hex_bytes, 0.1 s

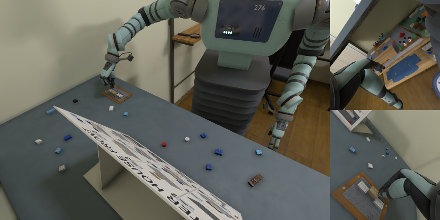R -274 434 641, 0 100 0, -60 0 -80, 0, tips 12 34 105, 14 42 105, 5 37 56. L 472 645 453, 0 100 0, 40 0 92, 81, tips 13 10 103, 18 -89 104, 3 -90 105. Base. Camera 1286, -3 68 73, 100 4 0

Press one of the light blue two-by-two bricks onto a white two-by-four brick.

90888F7FD7FE7FF753FE97F67918057F187181180080C823800800800800800800000800800800800800800800800800800800800
